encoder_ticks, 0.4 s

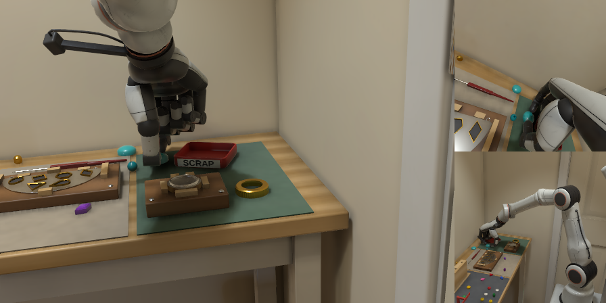R joints 24 16 105 15 29 -40, 659 -211 8, 0 0 -100, 99 -16 0, 12, tips 25 41 155, 25 87 157, 9 63 92, -14 60 82, -31 58 74. Torso joints 325. Camera -144 -270 289, 94 -5 -33, -8 -100 -6
2327,2228,3238,2215,2379,1593,12,25,41,155,25,87,157,9,63,92,-14,60,82,-31,58,74,325

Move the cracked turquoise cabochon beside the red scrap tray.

2328,2231,3246,2233,2364,1582,10,25,42,155,25,85,157,9,62,92,-14,60,82,-31,58,74,325
